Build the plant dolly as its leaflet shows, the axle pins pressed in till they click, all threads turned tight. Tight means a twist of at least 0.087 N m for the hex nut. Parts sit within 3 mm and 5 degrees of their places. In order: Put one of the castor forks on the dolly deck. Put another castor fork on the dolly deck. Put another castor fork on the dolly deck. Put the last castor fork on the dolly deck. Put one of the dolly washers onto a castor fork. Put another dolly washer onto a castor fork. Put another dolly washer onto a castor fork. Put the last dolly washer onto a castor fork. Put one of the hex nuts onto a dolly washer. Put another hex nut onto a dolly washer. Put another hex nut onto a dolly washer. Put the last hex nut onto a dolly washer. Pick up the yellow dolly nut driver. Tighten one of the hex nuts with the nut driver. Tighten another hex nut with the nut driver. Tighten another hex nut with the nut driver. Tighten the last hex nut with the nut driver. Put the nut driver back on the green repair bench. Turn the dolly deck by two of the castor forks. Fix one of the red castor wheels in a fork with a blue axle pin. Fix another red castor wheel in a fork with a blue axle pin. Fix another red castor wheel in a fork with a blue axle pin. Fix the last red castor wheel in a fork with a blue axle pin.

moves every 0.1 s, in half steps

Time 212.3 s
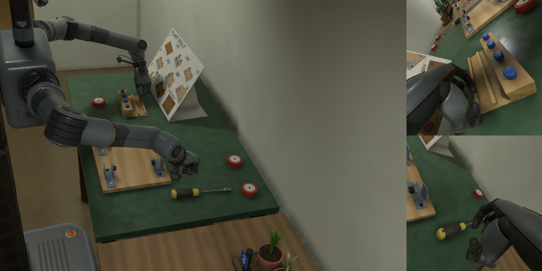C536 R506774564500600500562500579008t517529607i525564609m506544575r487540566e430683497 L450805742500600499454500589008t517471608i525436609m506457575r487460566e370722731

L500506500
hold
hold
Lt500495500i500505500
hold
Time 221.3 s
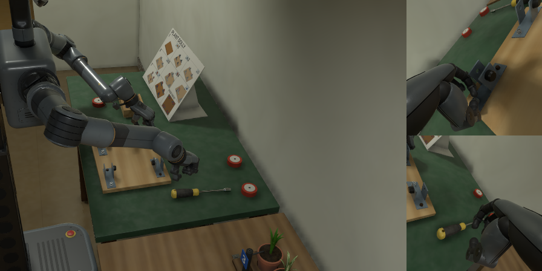C536 R506774564500600500562500579008t517529607i525564609m506544575r487540566e430683497 L463802665500600500401500513000t517466607i525445609m506455563r486457556e367740723

Lt500506500i501492500m500501505r500502504
Lt501504500m500502507r500501505
Lt500502500m500502507r500501505
Lm500500506r500501506
Lm500500504r500501505
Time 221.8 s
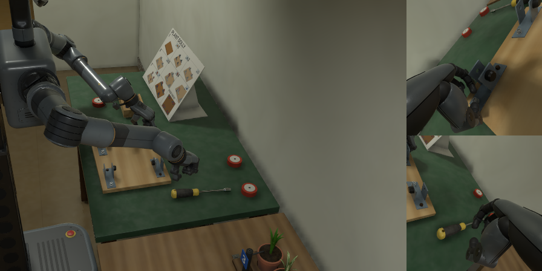C536 R506774564500600500562500579008t517529607i525564609m506544575r487540566e430683497 L463802665500600500401500513008t517471607i525437609m506457572r487459563e367740723

L500490500m500499503
L500476500r500500502
L500458500m500500501
L500442500
L499440501
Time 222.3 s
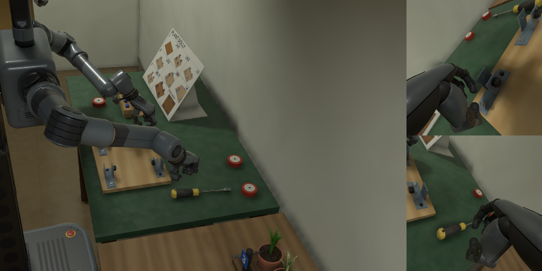C536 R506774564500600500562500579008t517529607i525564609m506544575r487540566e430683497 L463793665500600500401500513008t517471607i525437609m506456575r487460567e368737725

L500452500
L500472500
L500486500
hold
L500500500
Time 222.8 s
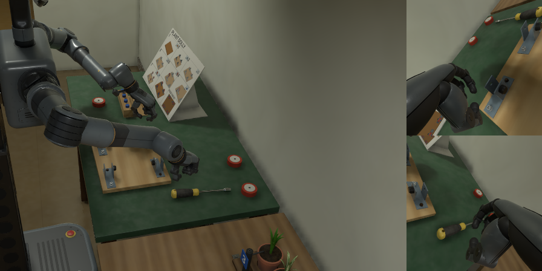C536 R506774564500600500562500579008t517529607i525564609m506544575r487540566e430683497 L463786665500600500401500513008t517471607i525437609m506456575r487460567e369734726

hold
Rt500499502i500501502m500500501
Rt500493508i501510510m500501512
Rt499479515i502525515m500515534
Rt500466513i503534511m500538545
Rt500469506i503529503m500557534
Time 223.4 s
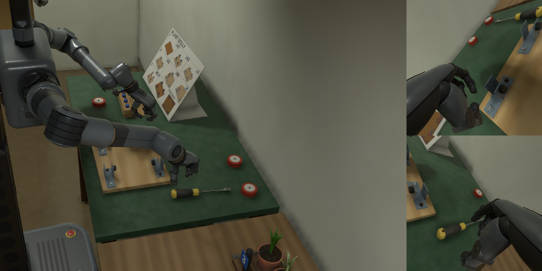C536 R506774564500600500562500579064t516502624i528596625m506568618r487540566e430683497 L463786665500600500401500513008t517471607i525437609m506456575r487460567e369734726

Rt501480500i501514500m500546515
Rt500490498i501506498m500528501
hold
Rm500504499
Rm500501500
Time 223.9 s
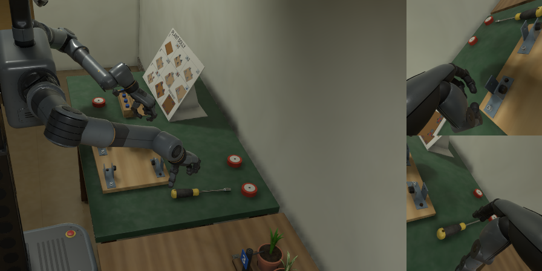C536 R506774564500600500562500579096t517487622i529602625m506607624r487540566e430683497 L463786665500600500401500513008t517471607i525437609m506456575r487460567e369734726

R501500510500492500500t500505501i500497500m500493500 L497498508
R501500527500480500500t500511502i499491500m500488500 L491496525
R503508545500464500500t500514501i499491499m500488500 L481492549
R502524557500446500500t500512501i499494498m500487500 L473486572
R502550548500434500500i499493499m500488500 L467484589e439428529
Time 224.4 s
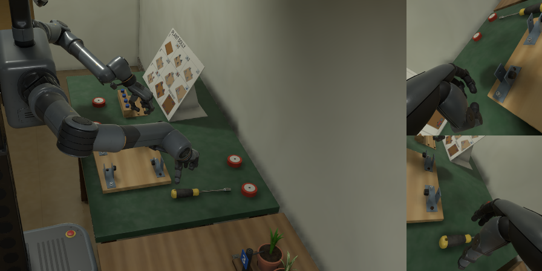C536 R507778574500600500533500594071t517502626i528591624m506590624r487540566e436691499 L459784677500600500401500513008t517471607i525436609m506456575r487460567e361727730

R503574525500432500500m500490500 L465482596
R501578507501444499500t500503498i499494500m500495500 L464482600500502500500
R499560501501460499500t500508499i500495500m500497500 L461480600
R497536500500474500500t500502500m500497500 L460480602
Rt500501500m500499500 L461480603
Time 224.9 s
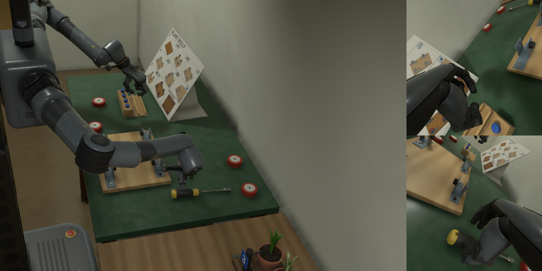C536 R507793576499600501495499600057t517509624i527583625m506582624r487540566e446709505 L450779702501600500401501514008t517471607i525436609m506456575r487460567e344704734

R500502500t500501500 L461482603
Rt500506500i500498500m500499500 L462480602
Rt500502500i500499500m500501500 L465480596501500501500
Rt500502500i500499500m500499500 L468484587
Ri500501500m500501500 L473488572
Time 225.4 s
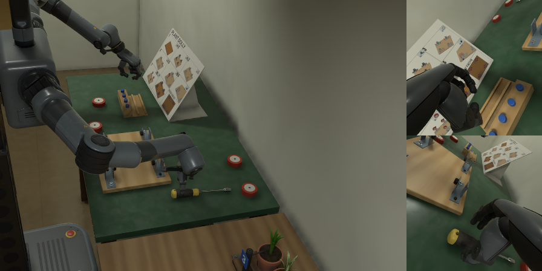C536 R507793576499600501494499600053t517511624i527581625m506581624r487540566e446709506 L440774730501600500401501514008t517471607i525436609m506456575r487460567e336685731

L481490552
L488494531
hold
hold
hold
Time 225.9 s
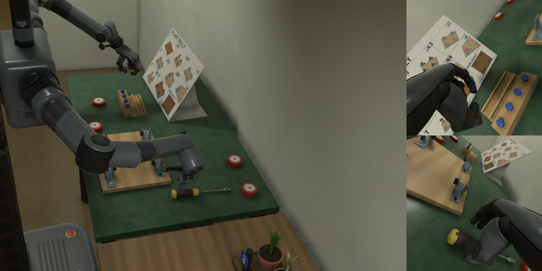C536 R507793576499600501494499600054t517512624i527582625m506582624r487540566e446709506 L438773736500600500401500514008t517471607i525436609m506456575r487460567e335683730

hold
R499522501500496500500
R496542504500494500500
R496550504
R499544501 L500500500
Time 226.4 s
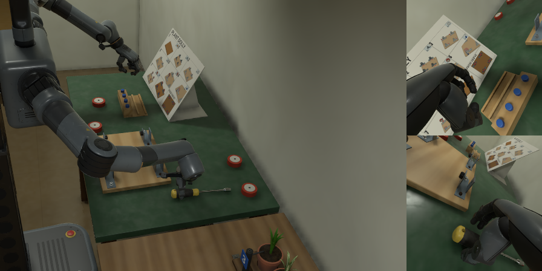C536 R506802576499600501491499600054t517512624i527582625m506582624r487540566e447714507 L438773736500600500401500514008t517471607i525436609m506456575r487460567e335683730

R499526499
hold
R500498500
hold
hold
R500504500
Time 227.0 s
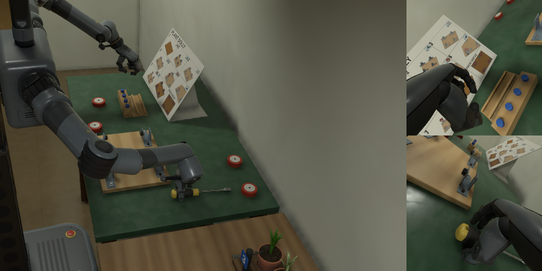C536 R506804576499600501492499600054t517512624i527582625m506582624r487540566e447716508 L437773736500600500401500514008t517471607i525436609m506456575r487460567e335683730

R500508500
R500510500
R500508500
R500508500
R500510500
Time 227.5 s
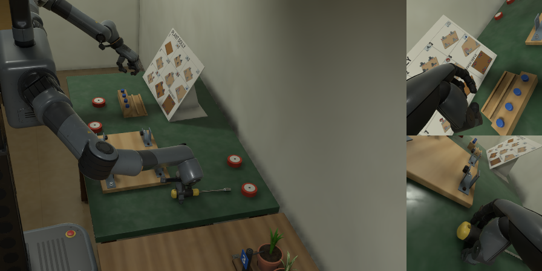C536 R506806576499600501492499600054t517512624i527582625m506582624r487540566e447717508 L438773736500600500401500514008t517471607i525436609m506456575r487460567e335683730

R500500500
hold
hold
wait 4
R500498500
Rt499499500
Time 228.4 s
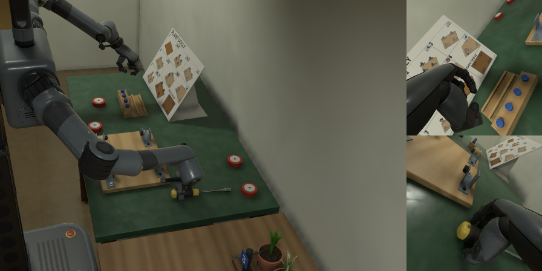C536 R506806576499600501492499600054t517512624i527582625m506582624r487540566e447717508 L438773736500600500401500514008t517471607i525436609m506456575r487460567e335683730

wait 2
Rt502509500i500498500m500504500
hold
Rt502509500i500495500
Rt501508500i500495500
Rt501508500i500495499
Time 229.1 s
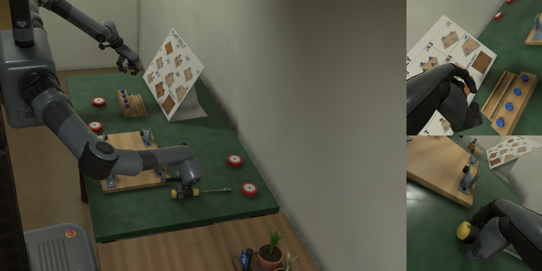C536 R506805576499600501492499600043t518522624i526577625m506586624r487540566e447717508 L438773736500600500401500514008t517471607i525436609m506456575r487460567e335683730

Rt501508499i500495499
Rt501508499i500495499
Rt501509499
Rt501509499i500496500
Rt501509498
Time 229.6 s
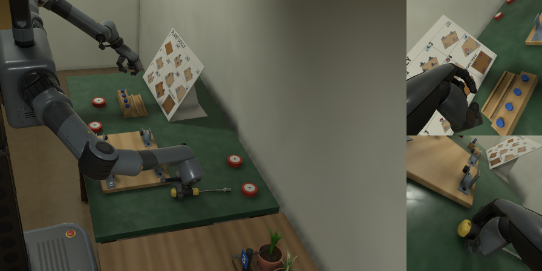C536 R506806576499600501492499600034t519530624i526574624m506586624r487540566e447717508 L438773736500600500401500514008t517471607i525436609m506456575r487460567e335683730

Rt501506499
Rt501504499
R500498500t500501500
R497482500t500499500
R496462499t500498500
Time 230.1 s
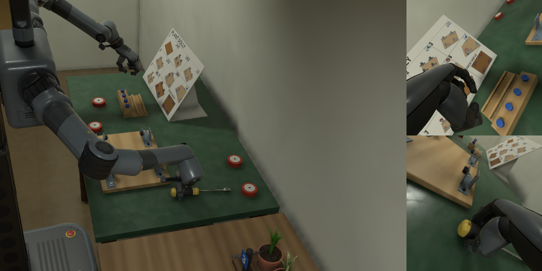C536 R506804577499600501491499600034t519529624i526574624m506586624r487540566e447716508 L438773736500600500401500514008t517471607i525436609m506456575r487460567e335683730

R496438499t500498500
R494420497
R494408497t500502499
R496406499501500499500
R506408503
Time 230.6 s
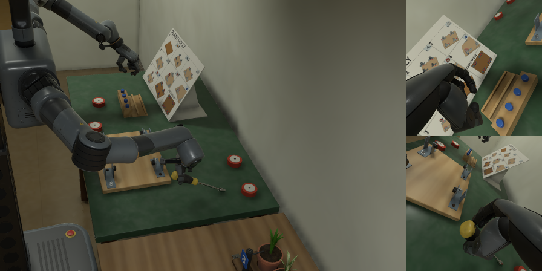C536 R505783576500600501492499600036t519526624i526572624m506586624r487540566e443704503 L438773736500600500401500514008t517471607i525436609m506456575r487460567e335683730

R517410506e501464501
R537418509501500499500e515480510
R554428515500500497500e525500520
R568444520500500497500e538516533
R576458523e548522546
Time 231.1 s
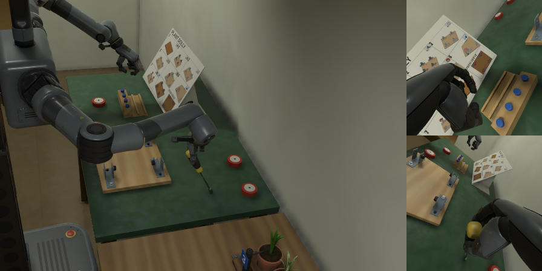C536 R516762579502600502492499600036t519526623i526572624m506586624r487540566e448701507 L437773736500600500401500514008t517471607i525436609m506456575r487460567e335683730

R579472523501500499500
R575480522
R558488516
R540492512
R520496506
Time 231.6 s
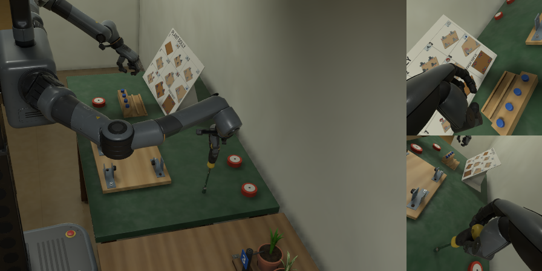C536 R534758584502600502491498600036t519526623i526572624m506586624r487540566e459706520 L438773736500600500401500514008t517471607i525436609m506456575r487460567e335683730

hold
hold
hold
hold
hold
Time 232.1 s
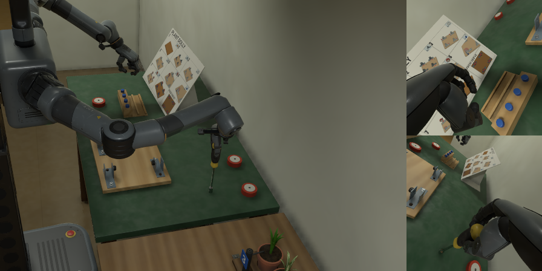C536 R535758584503600502492498600036t519526623i526571624m506586624r487540566e460706521 L438773736500600500401500514008t517471607i525436609m506456575r487460567e335683730

hold
Rt500503500i500497500
hold
hold
hold
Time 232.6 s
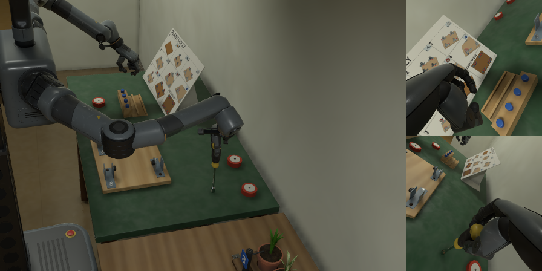C536 R535758584503600502492498600035t519527624i526571624m506586624r487540566e460706521 L438773736500600500401500514008t517471607i525436609m506456575r487460567e335683730

Rt501507500i499493500m500492500
Rt503519498i499491501m500489502
Rm500483497
Rt503516497m500482495
Rt502513497i499487498m500482494
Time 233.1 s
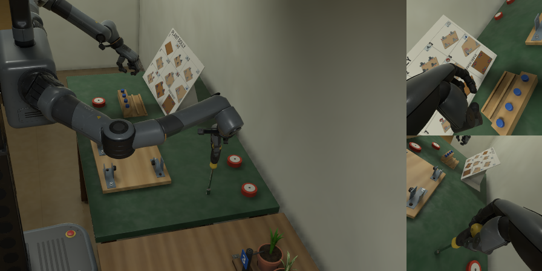C536 R535758584503600502492498600026t520531626i526572627m506573624r487540566e460706521 L438773736500600500401500514008t517471607i525436609m506456575r487460567e335683730

Rt501514496m500483493
Ri499490498m500483493
Rt500518495i499493498m500483492
Ri500495499m500484492
hold
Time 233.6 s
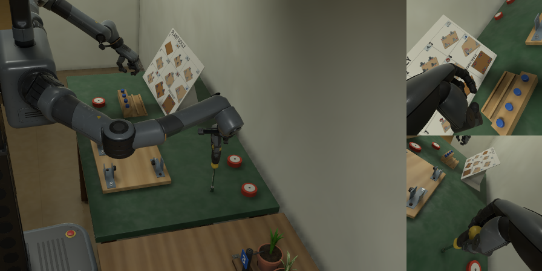C536 R535758584503600502492498600025t520525626i525567626m506567622r487540566e460706521 L438773736500600500401500514008t517471607i525436609m506456575r487460567e335683730

hold
Rt498523493i499488496m500499501r500500499
Rt500536487i498481494m500493500r500500497
R500498500t503546479i498476491m500487496
Rt506543480m500483493r500500497
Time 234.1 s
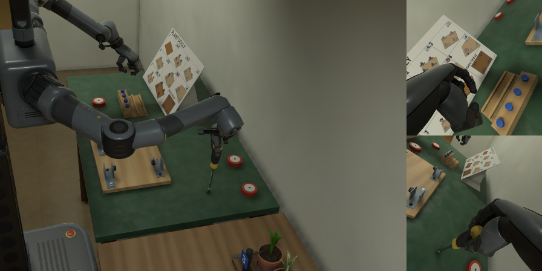C536 R535758584503600502492498600024t515528625i525568626m506570624r487540564e460706521 L438773736500600500401500514008t517471607i525436609m506456575r487460567e335683730

Rt509542481i498475491m500481492r500500497
hold
R499490501t510542481r500500497
R497474500
R499464499t510542481r500501497
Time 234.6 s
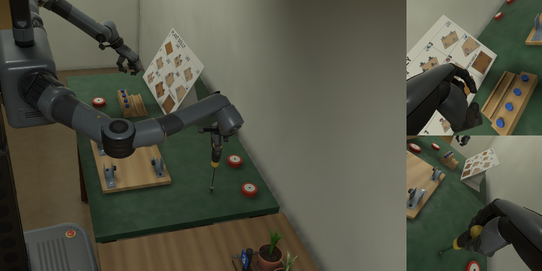C536 R535756585503600502492498600024t516529625i525568626m506570624r487541560e460706521 L438773736500600500401500514008t517471607i525436609m506456575r487460567e335683730

R499466499
R500476500
R500488500m500483493r500501499
R500496500
hold
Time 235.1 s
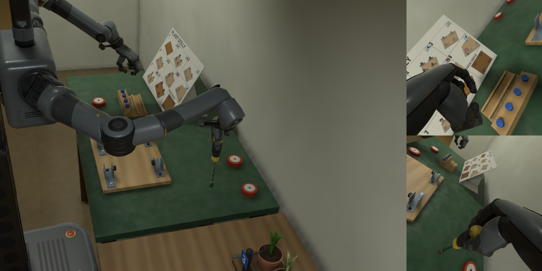C536 R535750584503600502492498600024t519528625i525568626m506569623r487542557e460704521 L438773736500600500401500514008t517471607i525436609m506456575r487460567e335683730

hold
B497500500
B487500498
B474500496
B461500492
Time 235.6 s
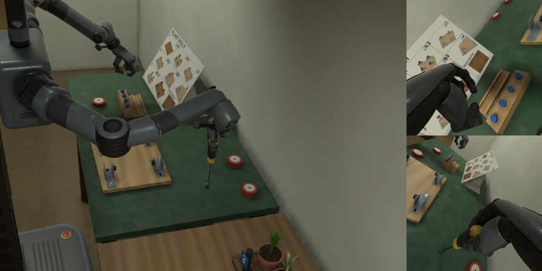C536 R529751582502600502492498600024t519528625i525568626m506569623r487542557e455704519 L432774733499600500401500514008t517471607i525436609m506456575r487460567e331683728

B451501489
B443501488
B439501489
Rt508542481r500501499 B439501491
B442501491
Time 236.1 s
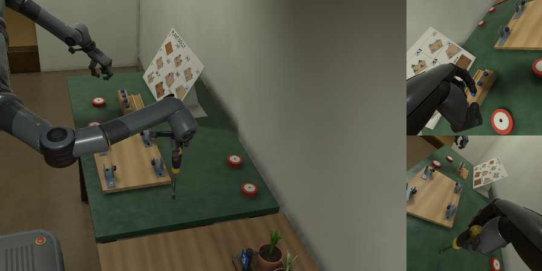C536 R500750564503600502496498600024t520528625i525568626m506568623r486543557e423704504 L410773719500600500402500518008t517471607i525436609m506456575r487460567e307683718

B448501493
B456500495
B468500496
B481500497
Rt503543481 B494500495
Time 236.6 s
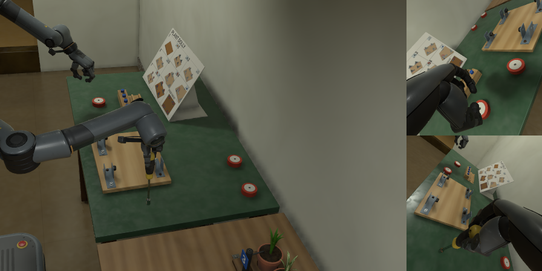C536 R479749553504600502498498600023t523528625i525568626m506567623r486543556e401704495 L392773710501600500402501520008t517471607i525436609m506456575r487460567e290683711

B500500485
B501500469
R501500496 L503500497 B500500459
B500500464
B500500482
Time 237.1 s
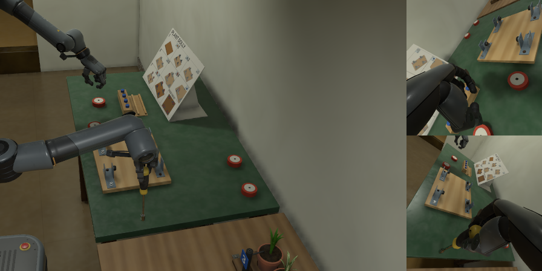C536 R476750533503600502509498600023t522528625i525568626m506567623r486543556e391704485 L407773699500600500405500531008t517471607i525436609m506456575r487460567e304683712

R499498504 L497500503
Rt502543481m500484493
R500498508
hold
hold
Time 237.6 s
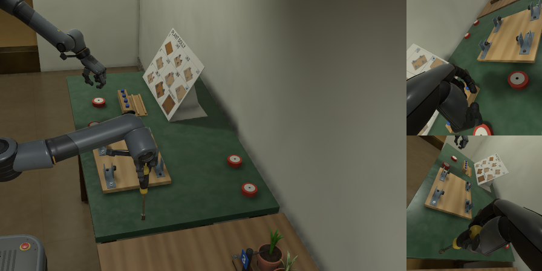C536 R476750536503600501508498600023t520528625i525568626m506568623r486543556e391704485 L406773701500600500405500530008t517471607i525436609m506456575r487460567e304683712

hold
hold
hold
hold
R490488515500494500500
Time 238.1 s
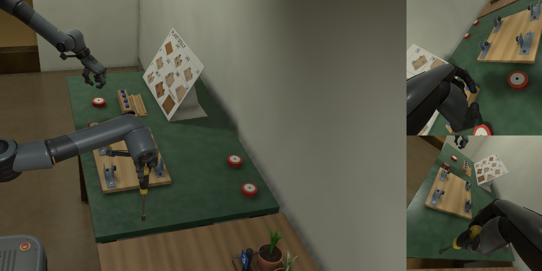C536 R476750535503600501508498600024t520528625i525568626m506568623r486543556e391704485 L406773701500600500405500530008t517471607i525436609m506456575r487460567e304683712

R480476531500488500500
R469462554500482500500
R458452572500476500500t505542481m500483492
R453446583501470499500
R451446587501468499500
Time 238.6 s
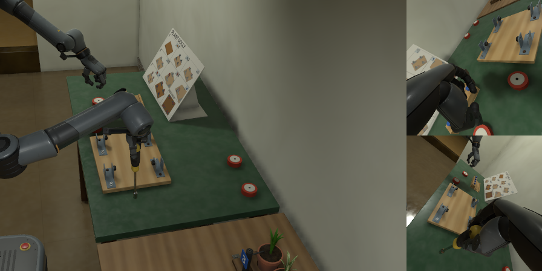C536 R466738553504600503487498599024t520528625i525568626m506568623r486543556e393702487 L406773701500600500405500530008t517471607i525436609m506456575r487460567e304683712

R447454592500468500500e521486524
R446468596500468500500
R444484597500468500500
R443494601501470501500
R443498601501470501500
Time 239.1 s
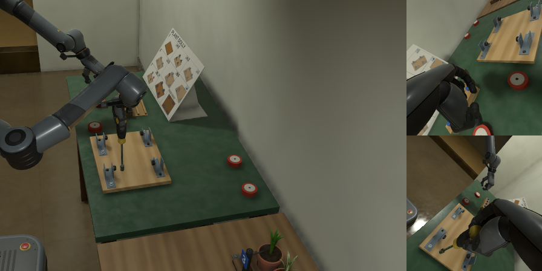C536 R451733580503600504458498591023t520528625i525568626m506568623r486543556e400702496 L406773701500600500405500530008t517471607i525436609m506456575r487460567e304683712

R443502599500468500500e528506551
R443508599501468499500e528504557
R443516599503470500500
R444528597501470501500
R448536593500468500500
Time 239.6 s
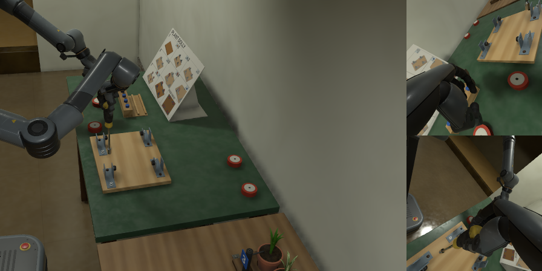C536 R436737606501600505433497574023t520528625i525568626m506568623r486543556e408705513 L406773701500600500405500530008t517471607i525436609m506456575r487460567e304683712

R453540586501470499500
R456536577503474500500m500482491e511514565
R466526556503482500500
R477518537501488499500
R489508517
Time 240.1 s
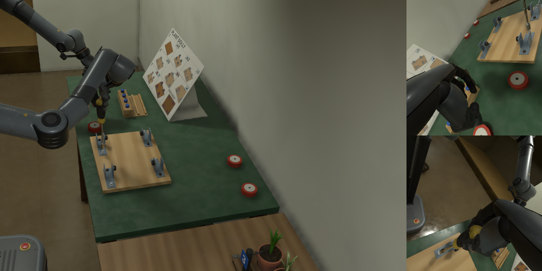C536 R427745622501600506421497561023t520527625i525567626m506568623r486543556e410709529 L406773701500600500405500530008t517471607i525436609m506456575r487460567e304683712

hold
hold
hold
hold
R500500500
R501504501499500501500
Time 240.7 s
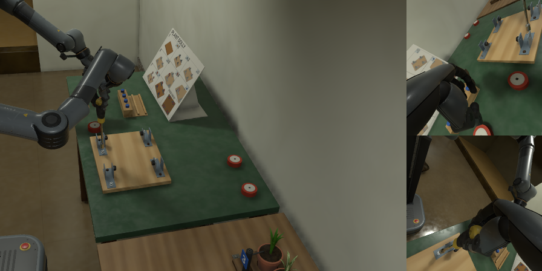C536 R426745623501600506421497561023t520527625i525567626m506568623r486543556e410709529 L406773701500600500405500530008t517471607i525436609m506456575r487460567e304683712

R500508503
R500508503499500499500
R501508501499500499500
R501508501497500500500
R501508501
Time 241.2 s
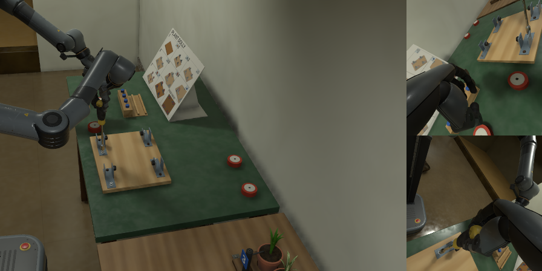C536 R427748623501600504421498561023t520527625i525567626m506568623r486543556e410710530 L406773701500600500405500530008t517471607i525436609m506456575r487460567e304683712

R499506501
R497506500
R499504499
R500504500
R500504500
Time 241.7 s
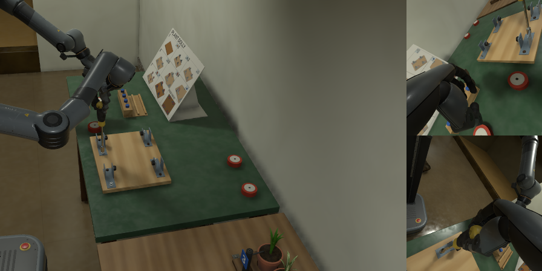C536 R427749623501600504421498561023t520527625i525567626m506568623r486543556e410710531 L406773701500600500405500530008t517471607i525436609m506456575r487460567e304683712

R500500500t504542482i498476492m500482491
hold
hold
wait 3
R500496500
R500494500
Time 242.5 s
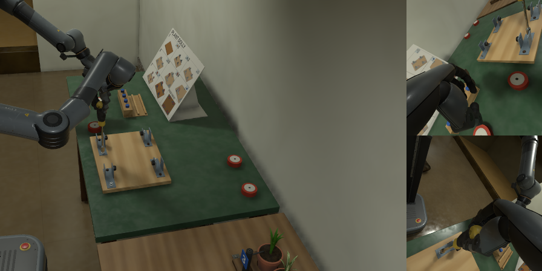C536 R427749623501600504421498561024t520527625i525568626m506568623r486543556e410710531 L406773701500600500405500530008t517471607i525436609m506456575r487460567e304683712

R500496503
R500500503
R500506503m500481490
R500512500500508500500
R499512499500550500500
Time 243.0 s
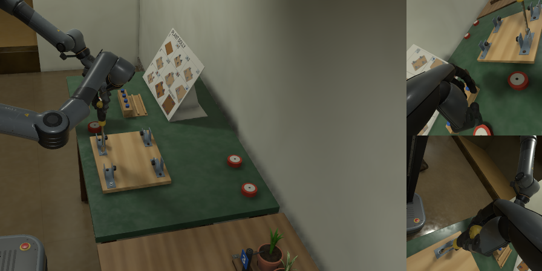C536 R427749624501600504422498562024t520527625i525567626m506568622r486543556e410710531 L406773701500600500405500530008t517471607i525436609m506456575r487460567e304683712

R499512496500592500500
R497512494500608500500
R496512496500604500500
R494512500501600501500e485506450
R496512501501600501500e487522473
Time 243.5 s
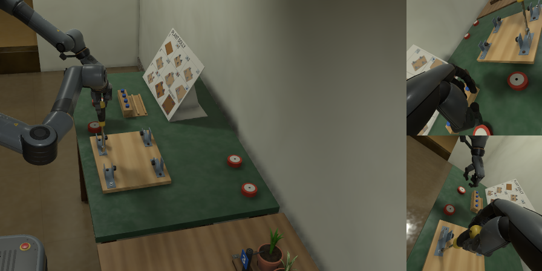C536 R426749624504600501510499600024t520527625i525567626m506568622r486543556e407711512 L406773700500600500405500530008t517471607i525436609m506456575r487460567e304683712

R497512503500602500500
R497512503500608500500
R497512503500614500500
R499508504500618500500
R501504504500610500500
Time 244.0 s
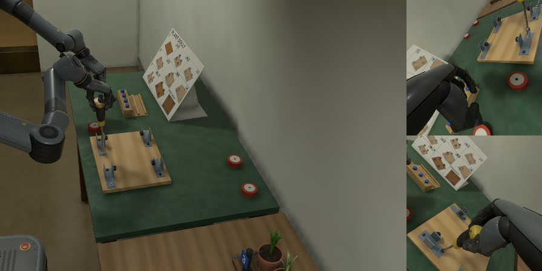C536 R425749625502600498590499544024t520527625i525567626m506568622r486543556e408717522 L406773700500600500405500530008t517471607i525436609m506456575r487460567e304683712

R500498503499566499500
R500492500499524499500
R501490496
hold
hold
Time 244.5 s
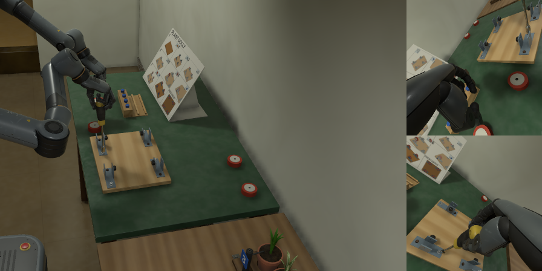C536 R425748624502600497597499525024t520527625i525567626m506568622r486543556e409718530 L406773700500600500405500530008t517471607i525436609m506456575r487460567e304683712

hold
R500500503
hold
R497500500500468500500e500490472
R490500501500420500500
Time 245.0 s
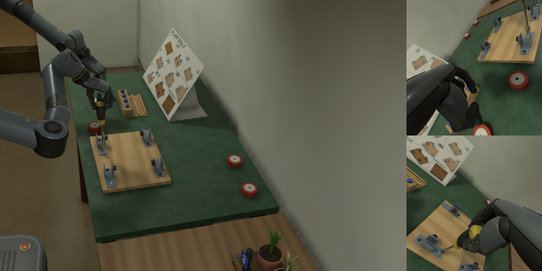C536 R425748625503600497591499542024t520527625i525567626m506568622r486543556e409717528 L406773701500600500405500530008t517471607i525436609m506456575r487460567e304683712

R492500497500390500500
R496498493500382500500
R501498490500384500500e491464436
R504498493503392500500e497454463
R506496494503398500500e503468492
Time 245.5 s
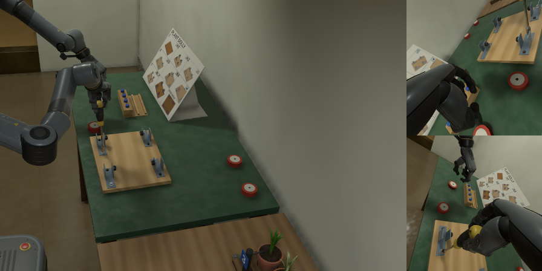C536 R424749624504600500511500599024t520527625i525567626m506568622r486543556e407710512 L406773700500600500405500530008t517471607i525436609m506456575r487460567e304683712

R506496494501400501500e508488520
R507496496500400503500e514502548
R509498497500394503500
R507500499501388501500
R503506503501418501500
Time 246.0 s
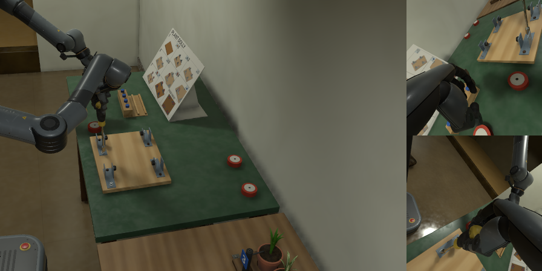C536 R427749623502600504425499566024t520527625i525567626m506568622r486543556e410710526 L406773701500600500405500530008t517471607i525436609m506456575r487460567e304683712

R500512503501468501500
R496512499500534500500
R493512496497588500500e489498421
R493512496499606501500
R494512500501602501500
